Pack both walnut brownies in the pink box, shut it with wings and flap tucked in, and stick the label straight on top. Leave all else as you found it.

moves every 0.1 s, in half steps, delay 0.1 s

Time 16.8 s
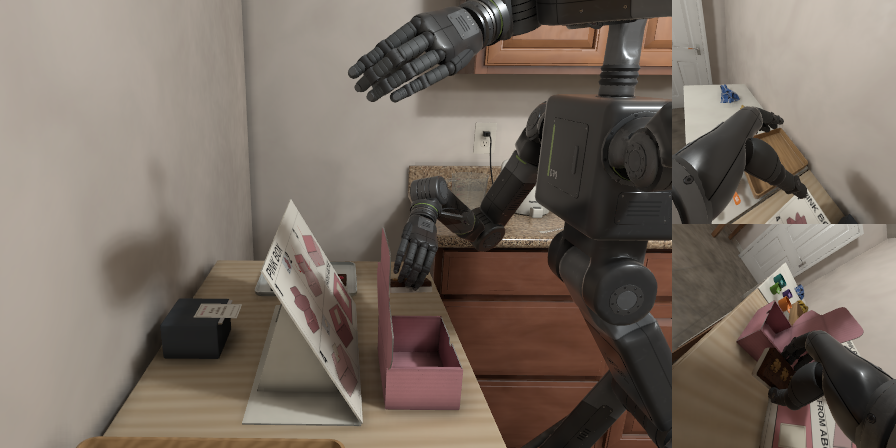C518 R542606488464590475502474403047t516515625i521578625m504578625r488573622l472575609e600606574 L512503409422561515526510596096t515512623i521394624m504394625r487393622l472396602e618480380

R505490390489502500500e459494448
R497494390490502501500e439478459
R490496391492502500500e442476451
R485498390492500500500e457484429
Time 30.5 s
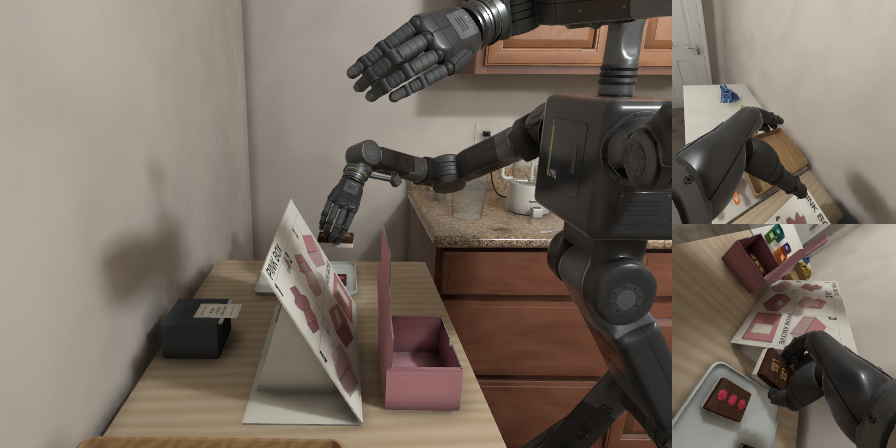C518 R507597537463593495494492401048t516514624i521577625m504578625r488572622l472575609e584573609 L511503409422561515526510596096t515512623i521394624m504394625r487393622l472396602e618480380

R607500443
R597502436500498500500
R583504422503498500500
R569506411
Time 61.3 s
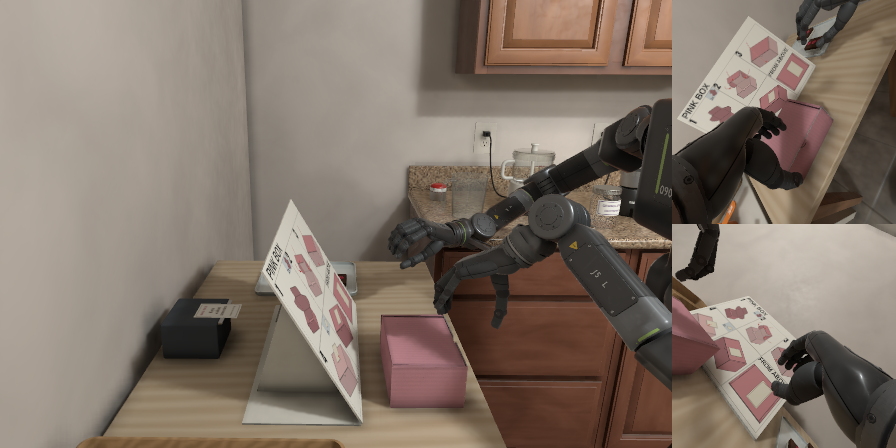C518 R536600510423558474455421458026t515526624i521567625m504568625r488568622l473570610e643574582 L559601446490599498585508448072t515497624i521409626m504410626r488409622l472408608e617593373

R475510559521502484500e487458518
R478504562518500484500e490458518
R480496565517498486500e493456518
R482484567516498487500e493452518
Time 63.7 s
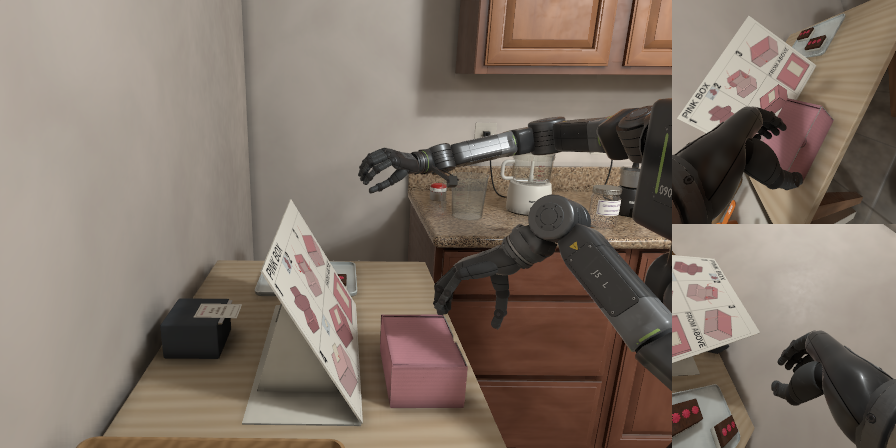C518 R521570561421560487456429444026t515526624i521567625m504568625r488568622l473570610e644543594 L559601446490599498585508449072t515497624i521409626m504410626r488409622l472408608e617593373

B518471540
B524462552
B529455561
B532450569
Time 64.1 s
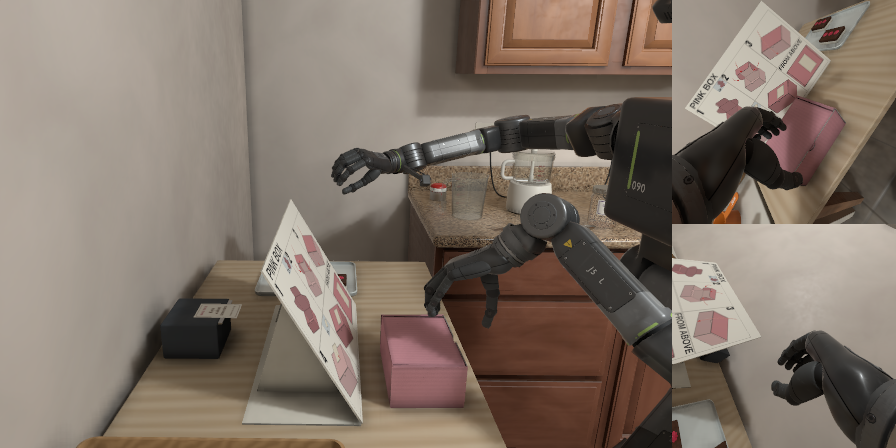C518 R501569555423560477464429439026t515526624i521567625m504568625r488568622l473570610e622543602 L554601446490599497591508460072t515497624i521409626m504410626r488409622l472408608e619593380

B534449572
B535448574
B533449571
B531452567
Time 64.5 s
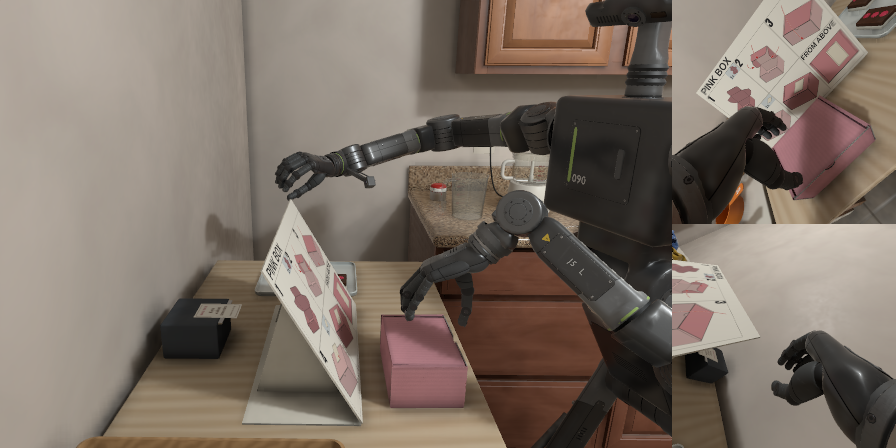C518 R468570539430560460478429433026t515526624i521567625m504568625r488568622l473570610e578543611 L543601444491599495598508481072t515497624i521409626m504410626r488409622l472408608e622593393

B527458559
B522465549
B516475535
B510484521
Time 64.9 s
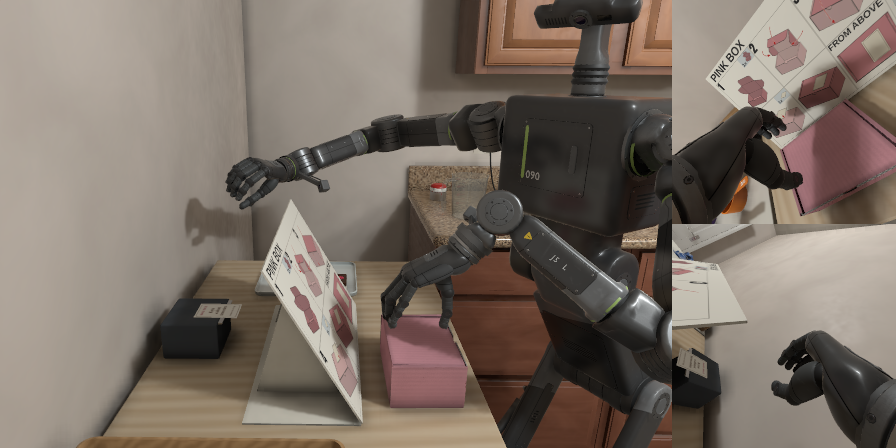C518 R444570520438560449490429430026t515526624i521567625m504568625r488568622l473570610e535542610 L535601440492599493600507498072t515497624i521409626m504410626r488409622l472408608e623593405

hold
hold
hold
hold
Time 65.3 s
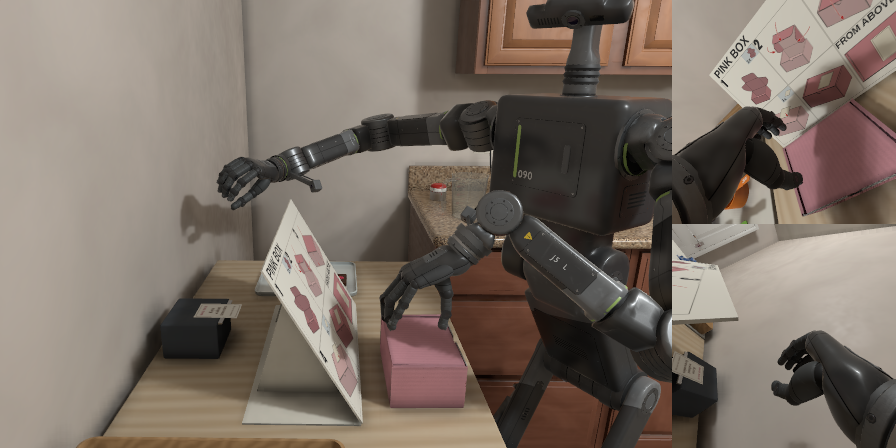C518 R444569519439560448491430430026t515526624i521567625m504568625r488568622l473570610e532542610 L535601439492599493600508499072t515497624i521409626m504410626r488409622l472408608e623593406

hold
hold
hold
hold
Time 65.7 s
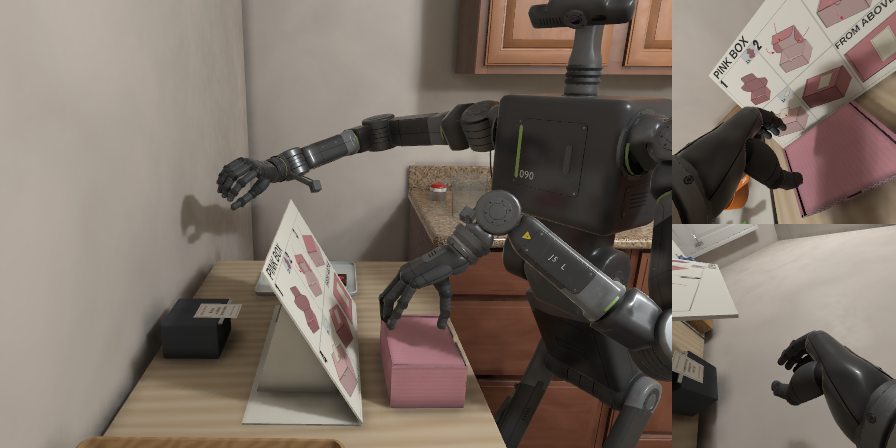C518 R443570519439560448490429430026t515526624i521567625m504568625r488568622l473570610e532543610 L534601440493599493600507499072t515497624i521409626m504410626r488409622l472408608e622593407

hold
hold
hold
R504512499496498499500
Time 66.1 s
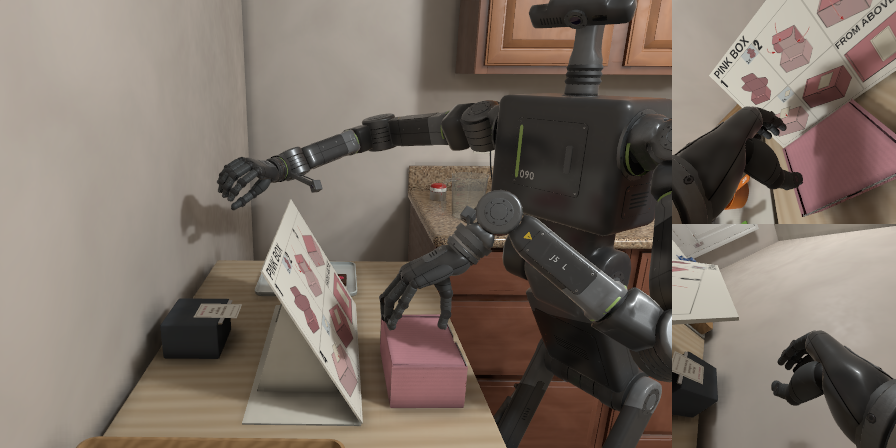C518 R444570519439560448491429430026t515526624i521567625m504568625r488568622l473570610e532543610 L535601440492599493600508499072t515497624i521409626m504410626r488409622l472408608e622593407

R507530496492496497500
R514560491484494493500
R516582490479492490500
R520602486473490487500
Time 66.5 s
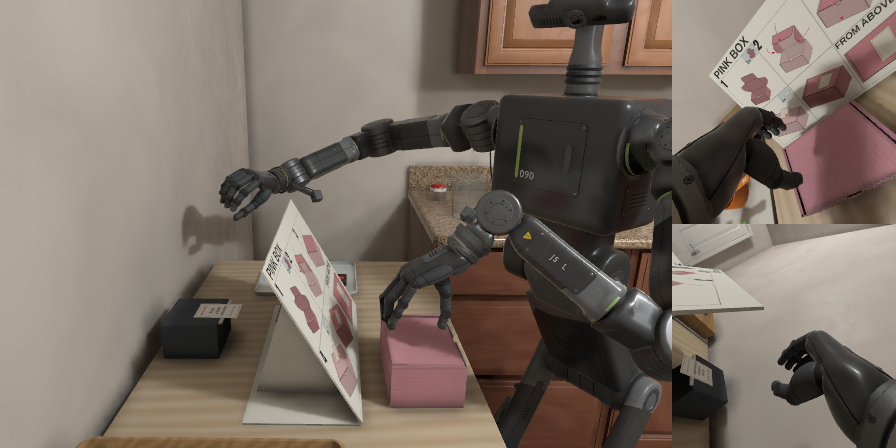C518 R445578518442558442490425435026t515526624i521567625m504568625r488568622l473570610e532546609 L535601440492599493600508499072t515497624i521409626m504410626r488409622l472408608e622593407

R518610482472490489500
R518610473476490490500
R515602467480492492500
R513588459484494493500
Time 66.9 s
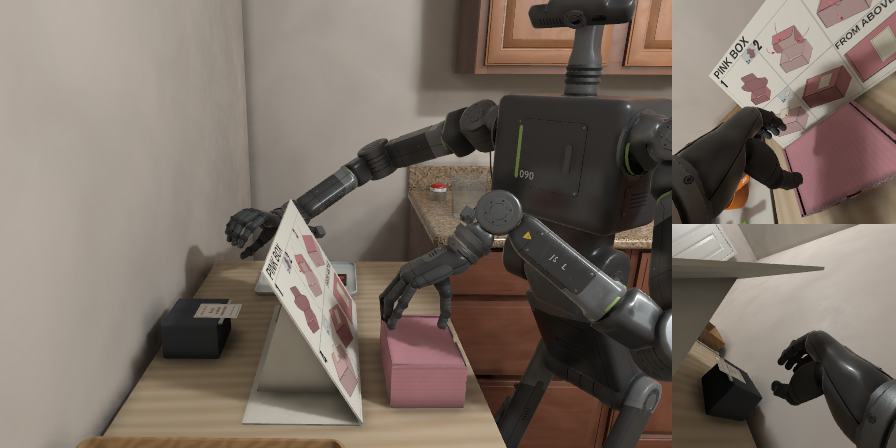C518 R449601513452550428488415450026t515526624i521567625m504568625r488568622l473570610e530564598 L535601440492599493600508499072t515497624i521409626m504410626r488409622l472408608e622593407

R511574452489496494500
R507550445
R504532442499498499500
R503518443
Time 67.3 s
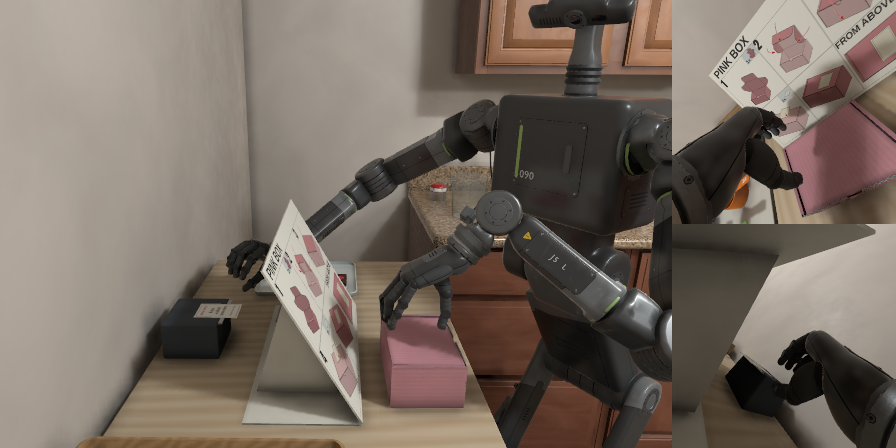C518 R450613502455547424487412454026t515526624i521567625m504568625r488568622l473570610e528574587 L535601440492599493600508499072t515497624i521409626m504410626r488409622l472408608e622593407

R501512448500500500500
R503508460
R501502473
R501500487
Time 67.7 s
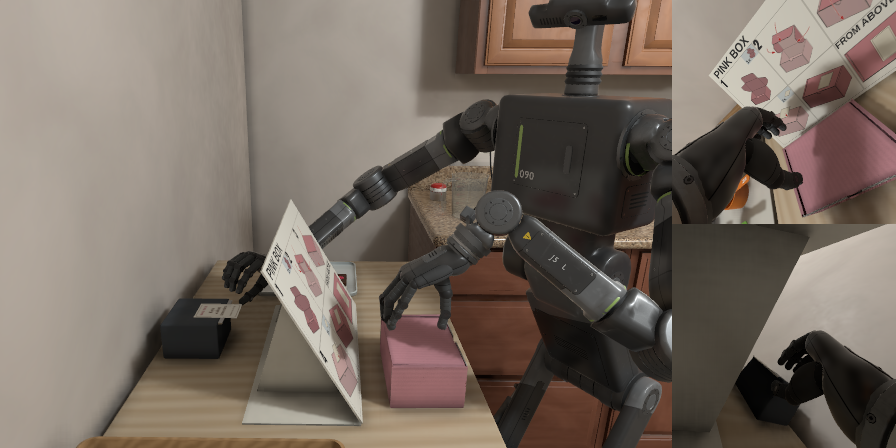C518 R450616495455547424487412454026t515526624i521567625m504568625r488568622l473570610e527577581 L535601440492599493600508499072t515497624i521409626m504410626r488409622l472408608e622593407

hold
hold
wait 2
R504496490
R503498480
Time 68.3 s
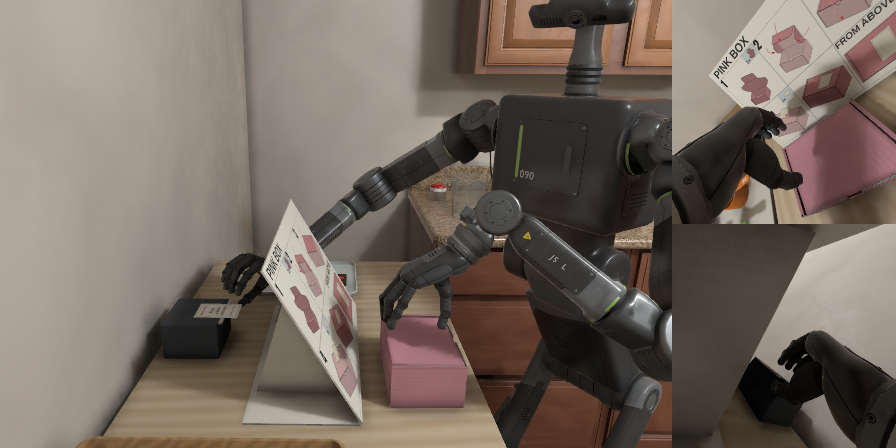C518 R450616493455547424486412454026t515526624i521567625m504568625r488568622l473570610e527577580 L535601440492599493600508499072t515497624i521409626m504410626r488409622l472408608e622593407

R503498466
R500498458e490502470
R501500450
R501500453
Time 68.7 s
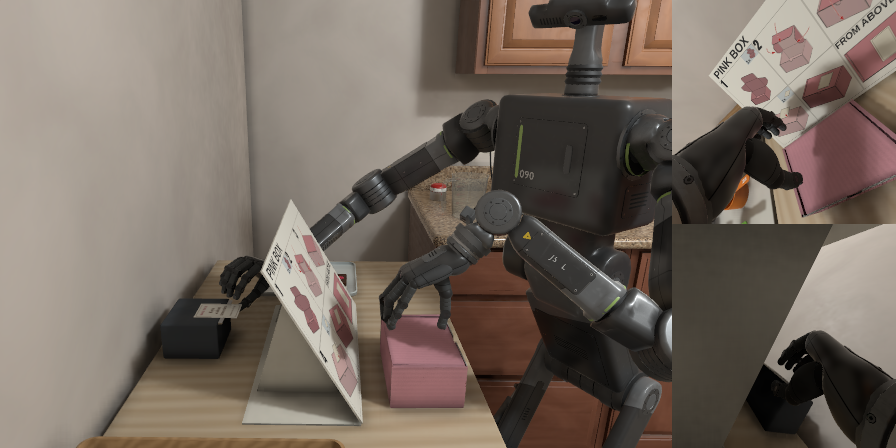C518 R450616488455547424487412454026t515526624i521567625m504568625r488568622l473570610e526578576 L535601440492599493600508499072t515497624i521409626m504410626r488409622l472408608e622593407

R503500460
R501498473
R503498486
R503496494
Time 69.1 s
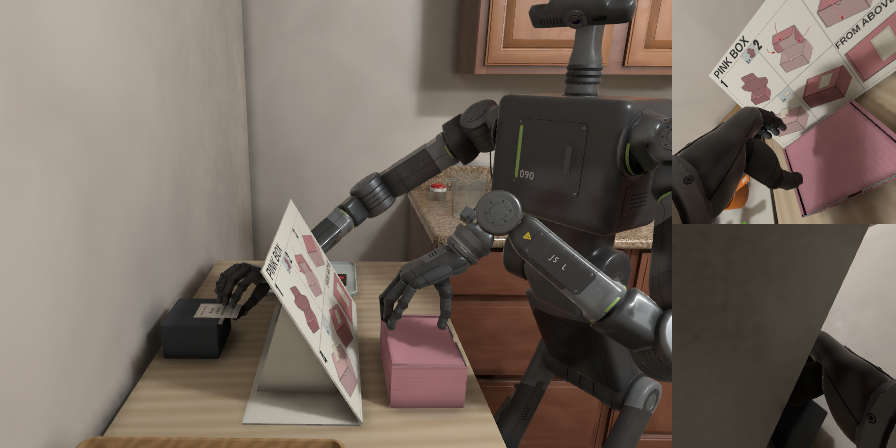C518 R449617480455547424486412454026t515526624i521567625m504568625r488568622l473570610e525579570 L535601440492599493600508499072t515497624i521409626m504410626r488409622l472408608e622593407

hold
Rt500503500i500498500m500498500r500496500l500497500
Rt500505500i500496500m500495500r500494500l500495500
Rt500505500i500496500r500494500l500495500
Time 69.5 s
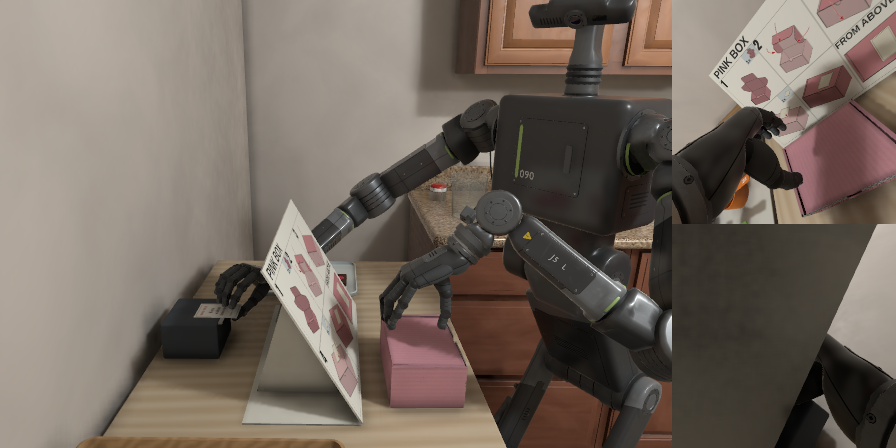C518 R449616479455547424486412454023t515528624i521566625m504567625r487565622l472569610e525579570 L535601440492599493600508499072t515497624i521409626m504410626r488409622l472408608e622593407

Rt500504500i500496500m500495500l500495500
Rt500501500i500499500m500499500
Rt500506498i500497499m500499499
Rt500504500i500496500m500496500r500497500l500497500
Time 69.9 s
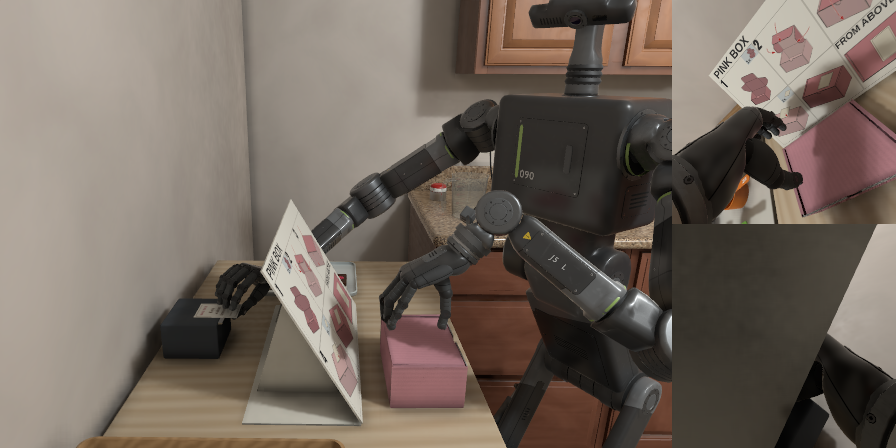C518 R449616479455547424487412454015t515532624i521562625m504562625r488561622l472563610e525579570 L535601440492599493600508499072t515497624i521409626m504410626r488409622l472408608e622593407

R503496500r500494500l500494500
R503494500t500502501i500497501m500496501r500494500l500494500
Rt500504500i500496500m500495500r500494499l500494500
Rt500505500i500495500m500495500r500495499l500495500
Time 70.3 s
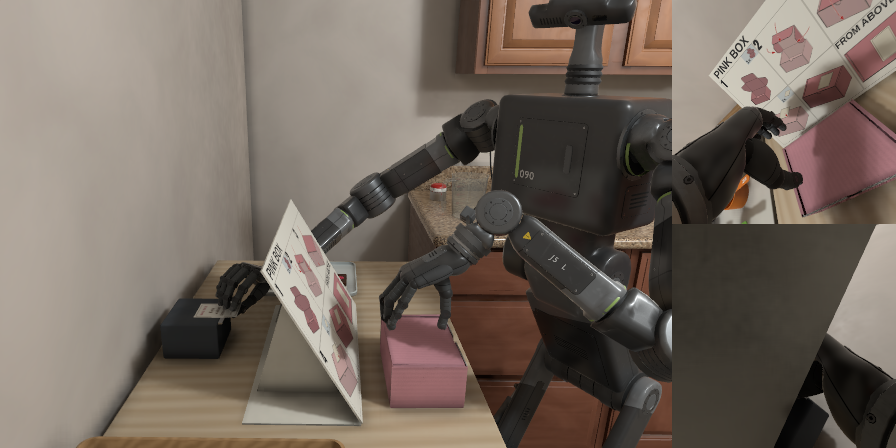C518 R449616479455547424487412454004t515538624i521557626m504556626r487554622l472556610e525579570 L535601440492599493600508499072t515497624i521409626m504410626r488409622l472408608e622593407

R501496499t500505500i500494500m500495500
Rt500502499i500498499m500500499r500498500
Rt500507497i500496498m500500499
Rt501512495i500495497m500498498l500499500
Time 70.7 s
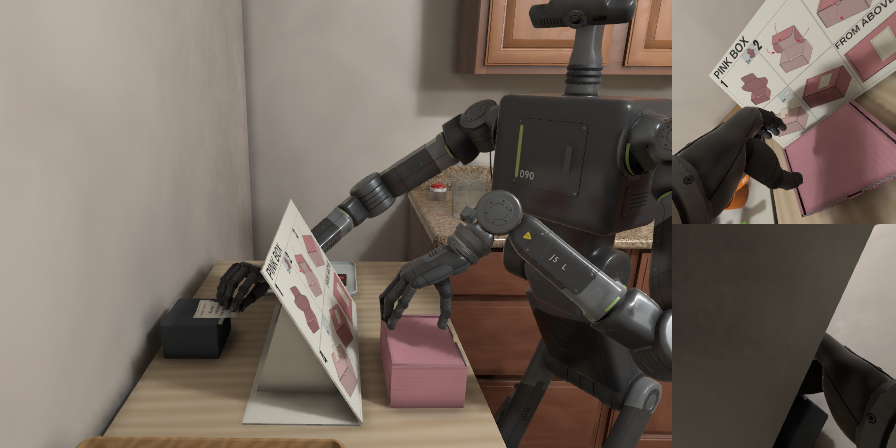C518 R449616479455547424486412454000t515540624i521554625m504554625r487551621l472553610e525579570 L535601440492599493600508499072t515497624i521409626m504410626r488409622l472408608e622593407

Rt501512495i499494497r500498499
R504494501t501512496m500496499
R503490503500500503500t501511496i499493498
R499478504497498506500
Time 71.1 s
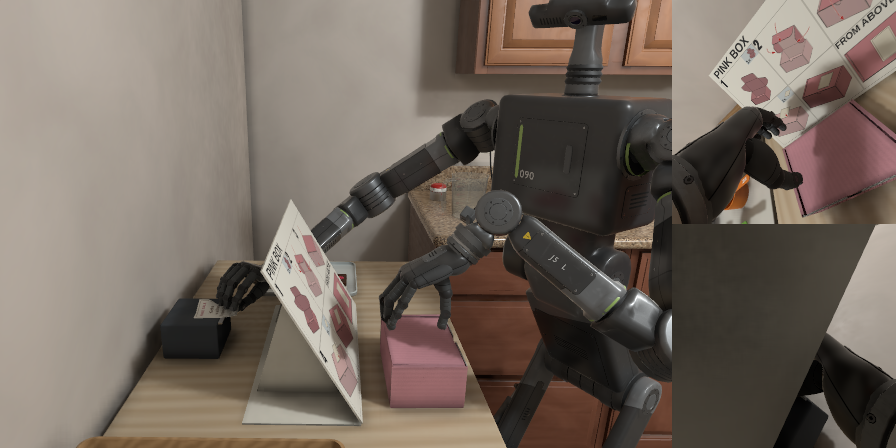C518 R449615479455547424487412454000t515542623i520555625m504553625r487550621l472552610e525579571 L535601440492599493600508499072t515497624i521409626m504410626r488409622l472408608e622593407

R496466507497498508500i500492497l501499500
R494458514496498510500
R494456523494498511500m500496498
R496458538496496510500
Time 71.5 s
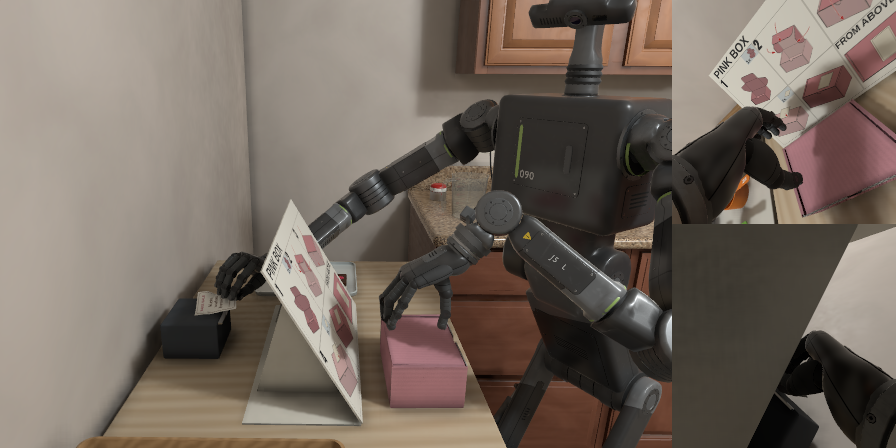C518 R448609482453542422492411456000t515543623i521554625m504553625r487549621l473551610e524577572 L535601440492599493600508499072t515497624i521409626m504410626r488409622l472408608e622593407

R497464557496498507500
R500472576
R505480589
R507482598
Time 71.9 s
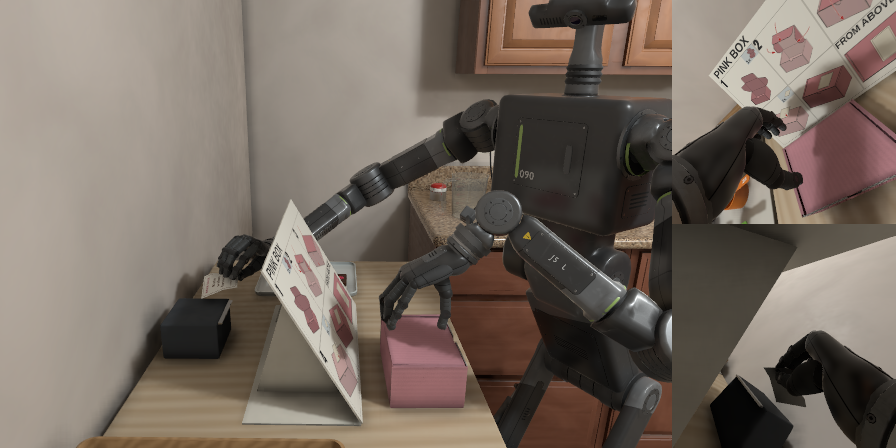C518 R447603494452539421496409458000t515543623i521554625m503553625r487549621l473551610e525574580 L535601440492599493600508499072t515497624i521409626m504410626r488409622l472408608e622593407

R516486603497500497500
R524486606496500496500 L503498497500502500500
R533486609496500493500e529460573 L503498497500506500500
R541484609494500492500e533454575 L503496494499514499500
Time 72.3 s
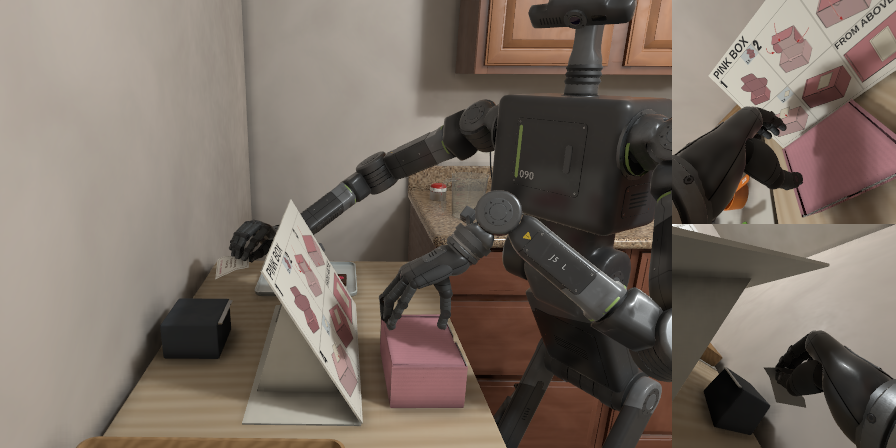C518 R451600517453538420494409460000t515543623i521554625m503553625r487549621l473551610e531567598 L535601440492600494600507498072t515497624i521409626m504410626r488409622l472408608e622592406

R550486603493502490500e537452571 L503496492497522497500
R565486587493502490500 L501496490496532496500
R582484568493502490500 L501496490496538496500
R598484549491502489500 L501496487497540494500
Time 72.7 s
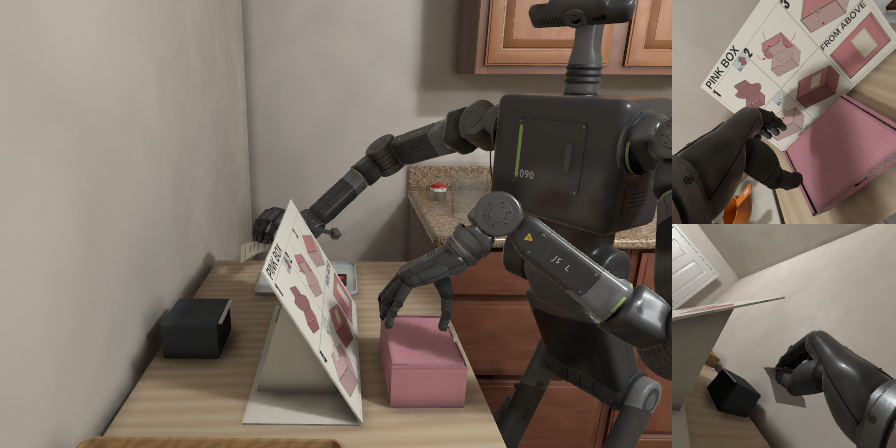C518 R463598535454538419487408464000t515543623i521554625m503553625r487549621l473551610e539556612 L535601438494599492597504478072t515497624i521409626m504410626r488409622l472408608e622589402

R610484536490502487500m501495497 L503494486497540494500
R616482525490502487500 L501494487499540496500
R617484515490502487500 L501496487497540494500
R619486505489502486500 L500496489497542494500
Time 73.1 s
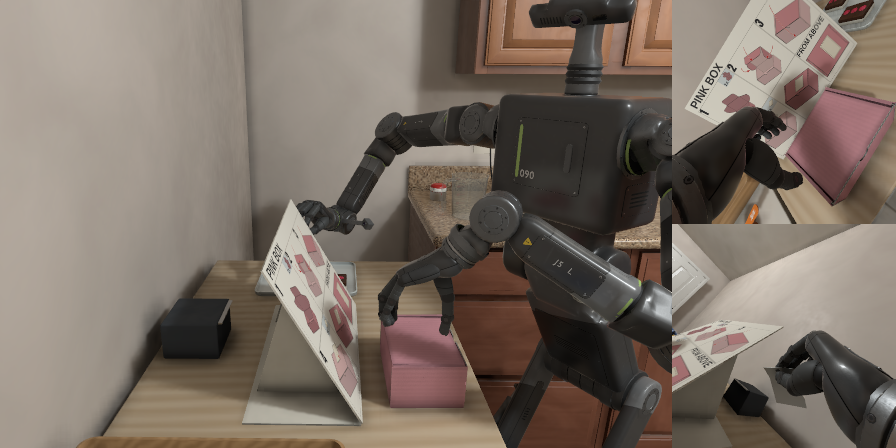C518 R483595541456537418479407470000t515543623i521554625m504553625r487549621l473551610e544544619 L535600436495600492589501455072t515497624i521409626m504410626r488409622l472408608e622585399

R619486494489502486500 L501496487496542496500
R620486484487502484500 L501496487496542496500
R620488478487502484500 L501496487497540494500
R613490468487504482500 L500496489497540494500
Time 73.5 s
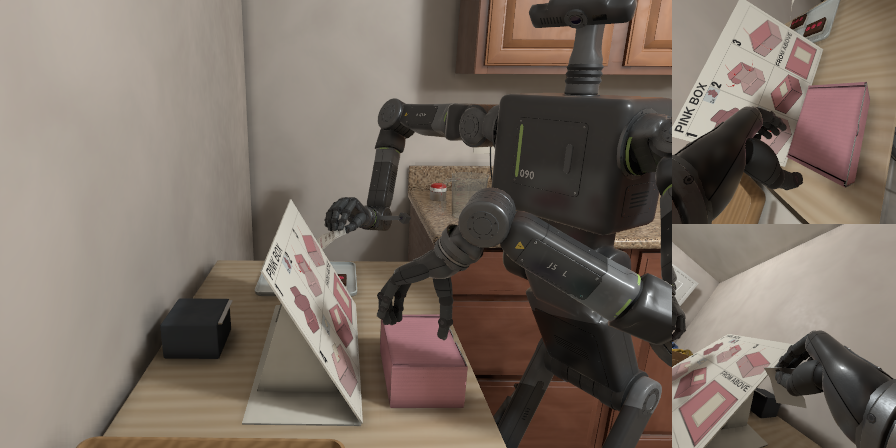C518 R509592539458534416467408479000t515543623i521554625m504553625r487549621l473551610e546533622 L535599434496599490570496429072t515497624i521409626m504410626r488409622l472408608e619580395

R604492452487504482500 L500498489497542494500
R590494432486504480500 L500496489496540496500
R577498413483502480500 L501496487497538494500
R566500402483502480500 L501496490497532494500
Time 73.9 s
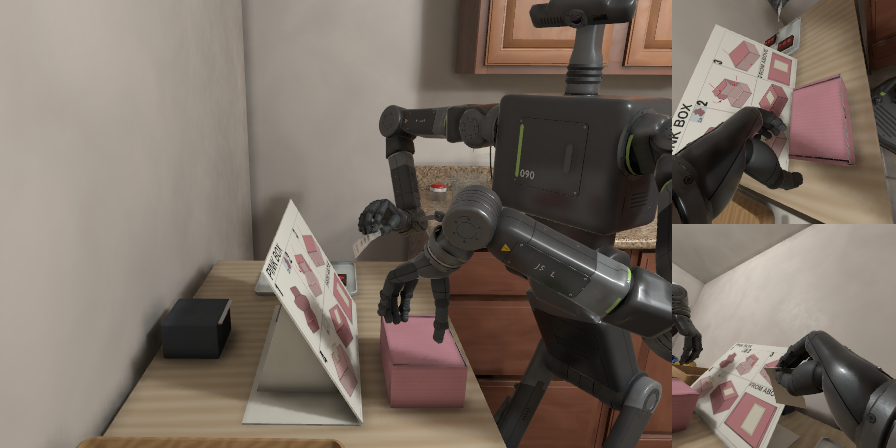C518 R526591530459532415456411487000t515543623i521554625m504553625r487549621l473551610e547538622 L535599432497599489551492414072t515497624i521409626m504410626r488409622l472408608e615577395

R560500394484502479500e511614477 L500498492497526497500
R552500391487504482500e513622465 L500498494499516499500
R546502385489502483500e515630450 L501498496
R536504384491502486500e520630438 L503498497500502500500
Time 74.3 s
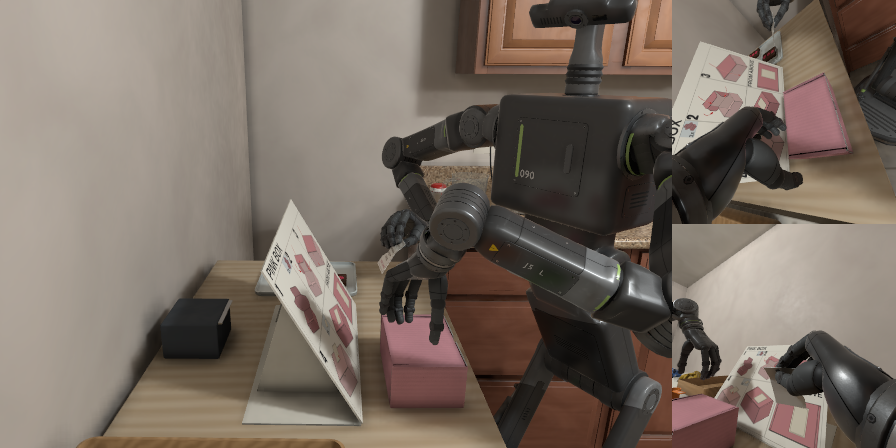C518 R538592506461528413443418499000t515543623i521554625m504553625r487549621l473551610e550567615 L535599431497599488536490407072t515497624i521409626m504410626r488409622l472408608e611574395

R525506381491502489500e520624424
R517506378494502492500e519616409 L501498499500500500500
R512508380496500493500e518602402
R509508385497500494500e517588398
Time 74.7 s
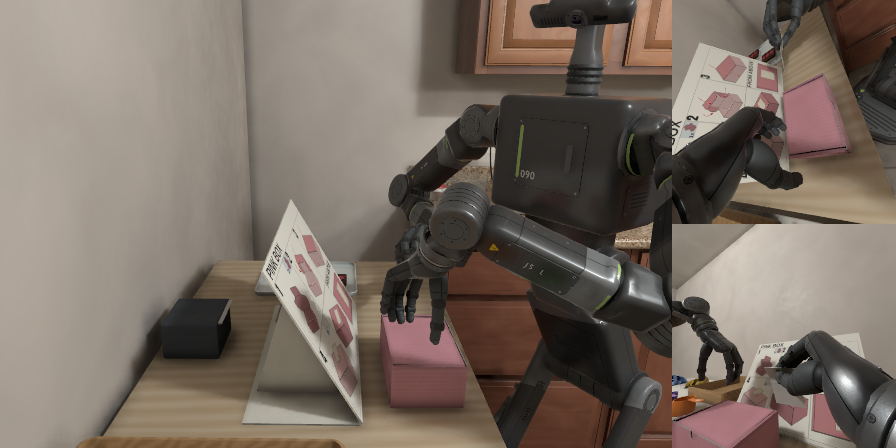C518 R542593485461527412438421503000t515543623i521554625m504553625r487549621l473551610e553585603 L535598431497599488536490407072t515497624i521409626m504410626r488409622l472408608e612574395

R507508391497500494500e515574400
R505508404e514556407
R504508419499500499500e511540421
R501506439e507526439
